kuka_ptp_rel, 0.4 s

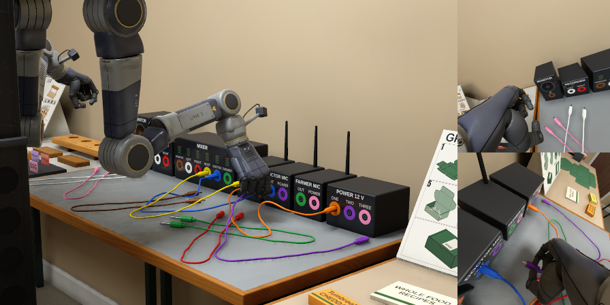R joints -1 7 -4 95 -21 -93 98, 445 -238 56, 21 28 -93, -1 -96 -29, 0, tips 18 36 106, 19 57 108, 6 45 63, -10 43 56, -22 42 51. L joints 92 7 -35 120 37 -90 -20, 356 420 213, 21 -13 -97, -92 -36 -15, 12, tips 17 -28 106, 17 -66 108, 6 -43 74, -10 -40 66, -21 -39 60. Torso joints 681. Base. Camera -682 -1476 504, 63 75 -20, 76 -64 0

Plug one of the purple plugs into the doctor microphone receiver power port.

R: PTP_REL {A1 0.03, A2 0.83, A3 0.05, A4 -1.38, A5 0.07, A6 0.53, A7 0.13}
R: GRIP(0.0)
L: GRIP(11.8)
